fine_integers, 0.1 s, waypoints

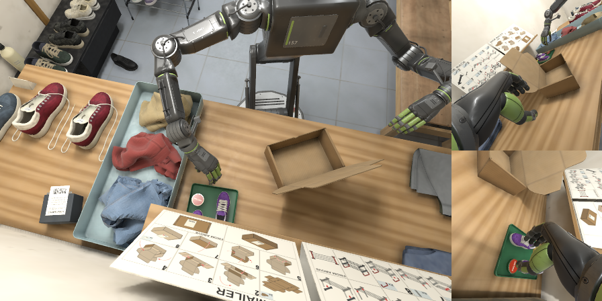R 545 -403 139, 32 -14 -94, 44 90 2, 50, tips 15 14 124, 21 79 125, 4 79 126, -12 80 121, -27 81 109. L 422 307 232, 20 -35 -91, -45 80 -41, 49, tips 15 -15 124, 21 -79 125, 4 -79 125, -12 -80 122, -27 -81 109. Base. Camera 803 -332 1078, -34 1 -94, 6 100 -1
54519,-40258,13905,6395,27192,-875,5046,1525,1388,12438,2104,7950,12540,372,7918,12553,-1237,7955,12128,-2741,8145,10913,42204,30669,23236,-7569,28737,-6077,4947,1548,-1465,12440,2112,-7923,12521,424,-7902,12497,-1250,-7952,12150,-2725,-8147,10888,0,0,0

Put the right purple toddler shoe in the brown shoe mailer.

54391,-39957,14104,6402,27193,-875,5109,1506,1265,12427,2101,7953,12537,377,7909,12528,-1231,7945,12115,-2734,7997,10904,42071,31011,23183,-7513,28806,-5921,5022,1554,-1475,12442,2134,-7893,12519,427,-7887,12478,-1248,-7897,12144,-2715,-8071,10908,535,-1630,431
